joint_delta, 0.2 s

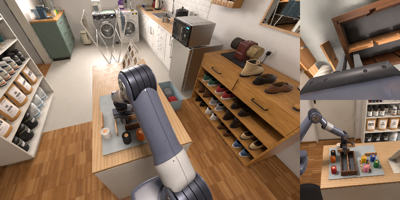R joints -16 53 77 0 50 16, 554 143 53, 0 0 -100, 0 -100 0, 22. Torso joints 580. Base. Camera 20 130 749, 68 -21 -70, -29 -96 0

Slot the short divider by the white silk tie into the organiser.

R497474495500530503500 B500500500
